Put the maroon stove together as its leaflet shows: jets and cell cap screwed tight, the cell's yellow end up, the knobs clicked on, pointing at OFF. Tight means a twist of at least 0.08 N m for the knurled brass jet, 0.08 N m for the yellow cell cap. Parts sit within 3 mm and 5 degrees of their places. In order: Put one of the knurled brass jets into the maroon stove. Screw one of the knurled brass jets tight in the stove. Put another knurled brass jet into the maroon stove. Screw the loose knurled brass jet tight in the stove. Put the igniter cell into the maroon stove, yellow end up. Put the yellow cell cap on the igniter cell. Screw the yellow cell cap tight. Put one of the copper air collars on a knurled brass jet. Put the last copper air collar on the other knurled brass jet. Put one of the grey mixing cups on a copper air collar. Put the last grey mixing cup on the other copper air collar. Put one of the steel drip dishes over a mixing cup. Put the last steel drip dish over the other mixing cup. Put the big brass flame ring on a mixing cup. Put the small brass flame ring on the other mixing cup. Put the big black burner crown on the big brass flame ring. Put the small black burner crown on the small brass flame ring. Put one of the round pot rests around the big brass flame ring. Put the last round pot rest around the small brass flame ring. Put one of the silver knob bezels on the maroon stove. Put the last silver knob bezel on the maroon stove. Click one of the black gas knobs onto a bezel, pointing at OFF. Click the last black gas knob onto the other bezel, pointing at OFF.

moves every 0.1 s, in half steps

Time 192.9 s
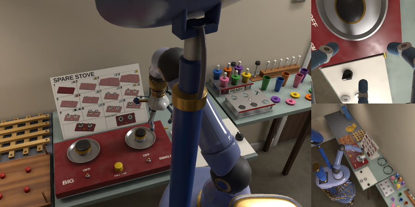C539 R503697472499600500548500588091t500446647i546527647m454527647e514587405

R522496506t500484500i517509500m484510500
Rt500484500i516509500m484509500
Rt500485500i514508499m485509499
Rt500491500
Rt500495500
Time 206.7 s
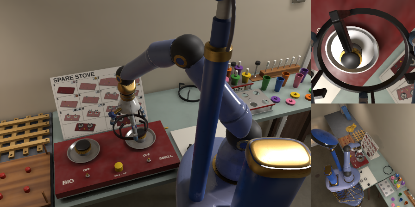C539 R469696463501600500470500595142t500417646i572540646m431540647e521587421

R376492450t502515504
R374496453t502515504
R372500457t502515504i480488506
R376504459t502515505
R388512465t502515505
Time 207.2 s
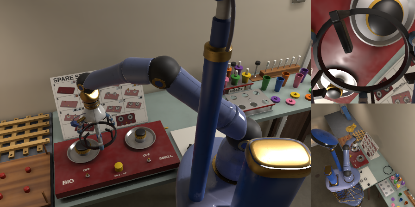C539 R436696450501600500470501595142t500417646i572540646m431540647e504602418

R406518473t502515505
R439522484t502515504m518490505
R469520492t503515504i480487506
R489512499t503515504
Rt503515504m517490505
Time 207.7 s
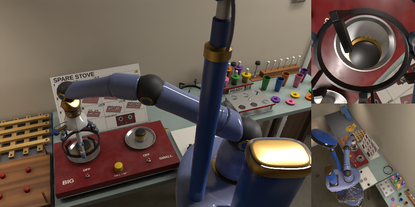C539 R422701445500600500470501595142t500417646i572540646m431540647e496616419

Rt503515505i480488506
Rt503515505
R499500502t503515505
R501512503t503516504i480487506
R501526503t503516504
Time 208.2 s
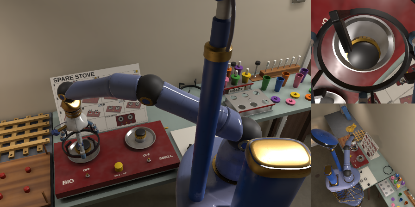C539 R422702446500600500470500595142t500417646i572540646m430540647e496617419

R503542504500498500500t503515504i480488506m516490505
R503552504t503515504i481488506
R501546503t503515505
R500534500t503516505i480487506e492518494
R500522500t503516504
